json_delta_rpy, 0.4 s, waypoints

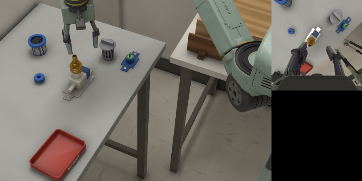R 699 111 1016, 0 0 -100, -74 -67 0, 61. Camera 107 800 1820, 34 -57 -75, -86 -52 0

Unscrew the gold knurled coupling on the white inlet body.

{"arm": {"position": {"x": 18.2, "y": 17.4, "z": -56.3}, "rotation": {"roll": 0.2, "pitch": -0.3, "yaw": -16.9}}}
